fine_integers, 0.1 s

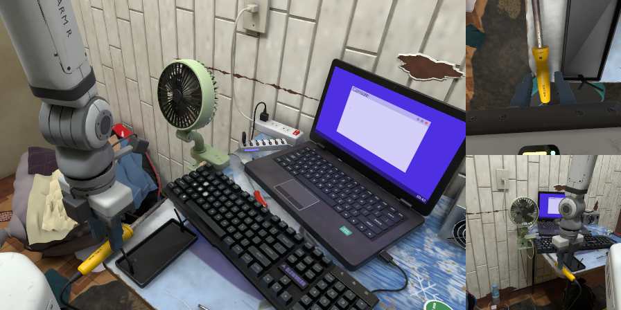R 175 352 39, 0 0 -100, 77 -64 0, 33. Camera 315 -42 480, 14 81 -58, 99 -13 5
17534,35206,3912,-28403,-13387,1,3281

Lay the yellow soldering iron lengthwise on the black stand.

17542,35229,1968,-28383,-13379,-28,3281
